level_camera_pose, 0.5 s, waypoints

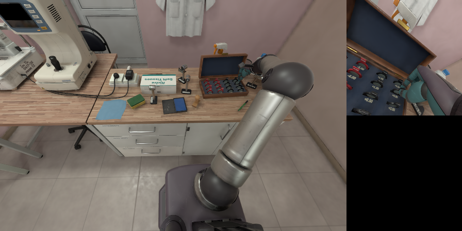R 437 533 678, 0 100 9, 4 -9 99, 0, tips 15 40 125, 16 52 126, 7 44 66, -10 41 59, -21 41 54. Base. Head -3 54. Camera 606, 0 81 58, 100 0 0
R609633420500600509504491599000t500500500i500500500m500500500r500500500l500500500 B500500500 E500500

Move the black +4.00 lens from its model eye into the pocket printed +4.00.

R609637420501600509503491600000t502507498i501494498l500500499 E500497
